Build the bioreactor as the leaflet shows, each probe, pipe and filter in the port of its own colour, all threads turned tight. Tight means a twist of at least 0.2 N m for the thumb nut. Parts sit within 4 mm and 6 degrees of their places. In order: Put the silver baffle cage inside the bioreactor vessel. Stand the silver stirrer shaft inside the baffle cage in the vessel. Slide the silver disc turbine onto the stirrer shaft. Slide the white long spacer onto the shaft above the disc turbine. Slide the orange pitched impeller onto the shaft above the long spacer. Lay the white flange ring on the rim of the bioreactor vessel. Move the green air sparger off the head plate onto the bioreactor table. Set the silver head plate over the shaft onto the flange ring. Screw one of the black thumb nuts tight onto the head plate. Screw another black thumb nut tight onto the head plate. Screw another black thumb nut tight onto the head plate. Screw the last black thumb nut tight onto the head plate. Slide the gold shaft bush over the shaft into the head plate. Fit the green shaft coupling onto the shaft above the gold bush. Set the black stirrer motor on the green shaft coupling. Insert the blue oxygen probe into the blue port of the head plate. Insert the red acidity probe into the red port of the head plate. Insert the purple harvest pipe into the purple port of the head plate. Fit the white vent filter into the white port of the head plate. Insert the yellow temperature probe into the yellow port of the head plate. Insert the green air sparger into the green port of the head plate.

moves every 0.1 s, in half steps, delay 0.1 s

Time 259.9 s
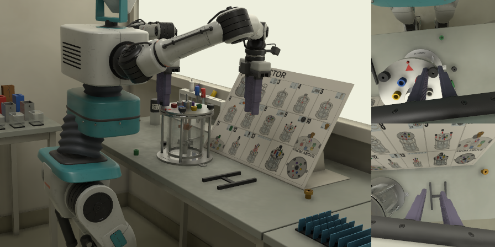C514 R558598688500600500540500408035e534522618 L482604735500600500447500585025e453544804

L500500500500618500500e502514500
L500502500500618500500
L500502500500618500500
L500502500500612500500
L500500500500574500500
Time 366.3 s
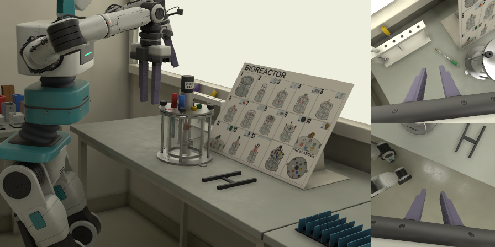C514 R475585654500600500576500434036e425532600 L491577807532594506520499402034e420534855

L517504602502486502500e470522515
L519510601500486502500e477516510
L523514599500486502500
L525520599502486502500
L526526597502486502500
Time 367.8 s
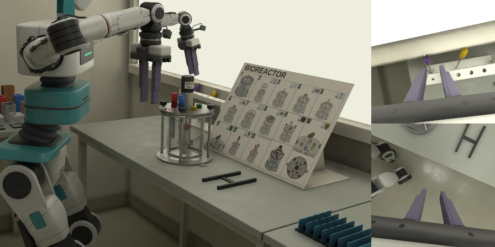C514 R475585654500600500576500434036e425532600 L513598888521597514554500416034e428540854

L515512528
hold
hold
hold
hold
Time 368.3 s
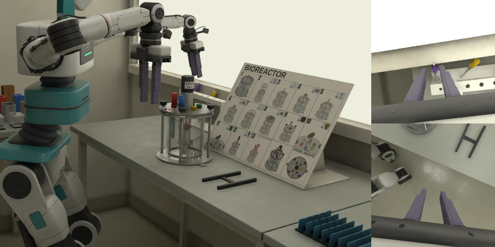C514 R475585654500600500576500434036e425532600 L516601895521597514557500418034e436541849

hold
L502500500
hold
hold
hold
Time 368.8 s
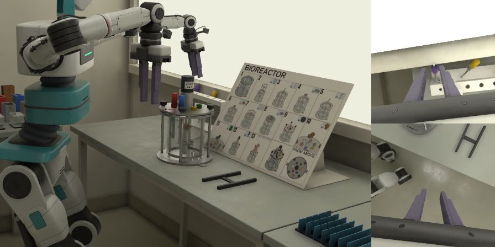C514 R475585654500600500576500434036e425532600 L516601895521597515557500418034e437541849

L500516498508500497500
L501532494513502493500
L501538494509502495500
L500542498
L500544500
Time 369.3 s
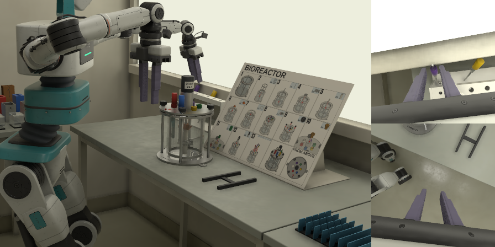C514 R475585654500600500576500434036e425532600 L516608894524595521557504418034e430543853

L500542500
L500540500
L500536500
L500522500
hold
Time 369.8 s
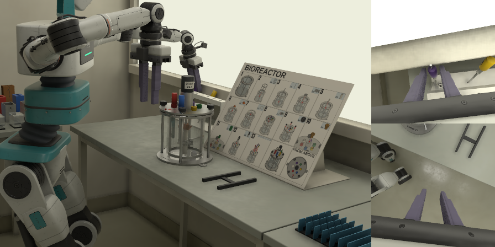C514 R475585654500600500576500434036e425532600 L516619894524595521557504418034e431547853

hold
hold
L500500500500500500466
hold
hold
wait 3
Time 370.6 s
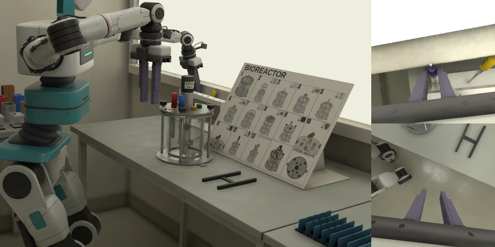C514 R475585654500600500576500434036e425532600 L516619894524595521557504418020e430547853

L500490498
L496476498
L494464497505500492500
L494462499512500479500
L494464497517500470500
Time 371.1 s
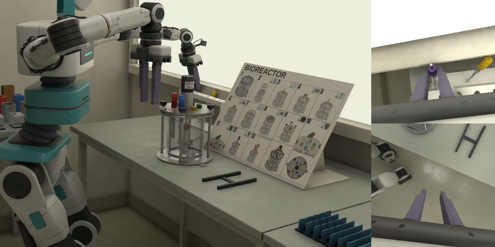C514 R475585654500600500576500434036e425532600 L516614894526594522557504418020e427546855

L496466496520500464500
L498466496520500464500
L496468496520500464500
L496462496515502473500
L500448496507502487500
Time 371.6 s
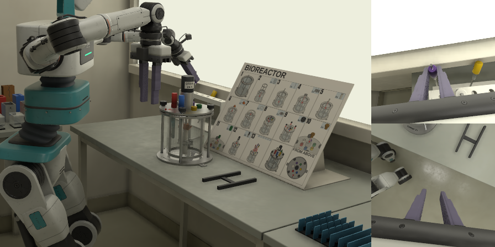C514 R475585654500600500576500434036e425532600 L514605893553575539558501418020e403554862

L502434496
L503424494500502502500
L511424473500514502500
L525434438500532500500
L536444411500544500500
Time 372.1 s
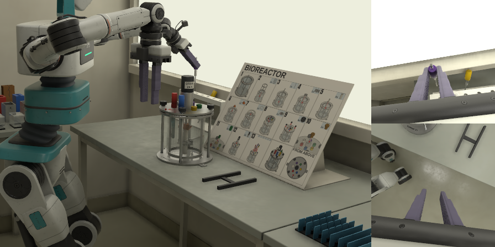C514 R475585654500600500576500434036e425532600 L515587890560571537553500415020e401553862

L541450400500548500500
L539456396500550500500
L534460393500552500500
Re500502500 L524464390500554500500e519476496
L516468387498554498500
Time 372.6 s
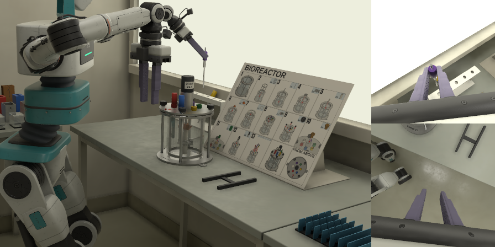C514 R475585654500600500576500434036e425532600 L525573863570571508510500401020e407549862

L508470384498552498500
L501484383500552500500
L495486383500552500500
L489488382500552500500
L485490382500550500500e527478489
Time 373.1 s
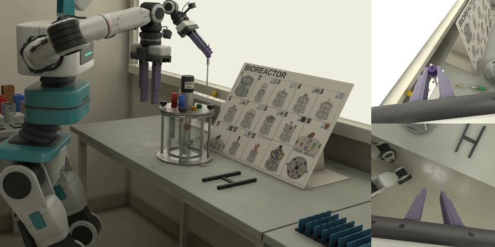C514 R475585654500600500576500434036e425533600 L527566830565571473461500408020e413544860

L484490384500550500500e532472485
L484490384498552500500
L484492386498552502500
L482492385500550500500
L482490385500550500500
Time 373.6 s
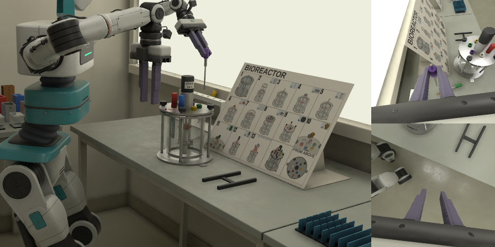C514 R475585654500600500576500434036e425533600 L522564798544571445422500438020e424538855

L482490387500550500500e563472457
L482490389500550500500
L482490389500550500500
L480490389500550500500
L482490391498550500500e569484423
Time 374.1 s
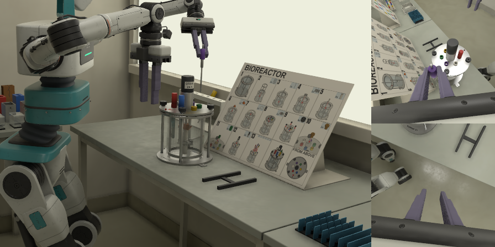C514 R475585654500600500576500434036e425533600 L517561766513571431402500482020e442532842

L481490393498550500500e570488411
L484498408500542498500e561508418
L489514434500530498500
L493516467498516500500
L497508490
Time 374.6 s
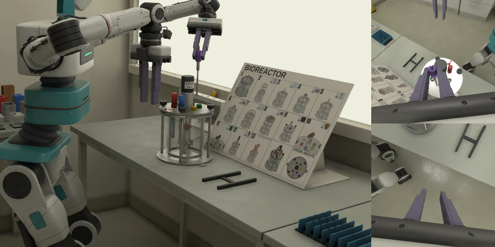C514 R475585653500600500576500434036e425533600 L513561740484571432403500523020e459532820

L500500498500500500500
hold
L500500500
L496502504
L489506507
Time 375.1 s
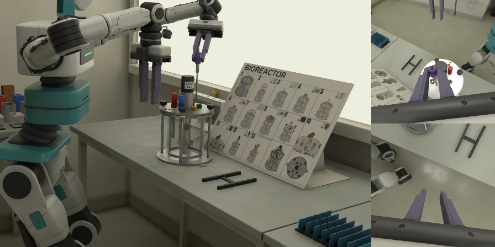C514 R475585654500600500576500434036e425533600 L512562739482571432403500526020e460533819

L483508506
L481510506
L487512505
L494516503
L498518502
